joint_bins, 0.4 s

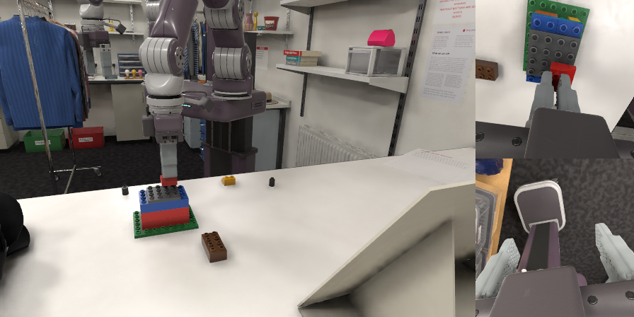R joints -4 -14 18 123 0 53 4, 306 -170 269, 0 0 -100, 0 -100 0, 94. L joints 23 32 18 91 0 39 -54, 452 358 116, 0 0 -100, -52 -86 0, 9. Torso joints 846. Base. Camera 827 844 364, -73 -59 -34, -64 77 3

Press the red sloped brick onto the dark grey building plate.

128 128 128 128 128 128 128 255 127 127 130 130 124 122 130 1 128 128 128 128
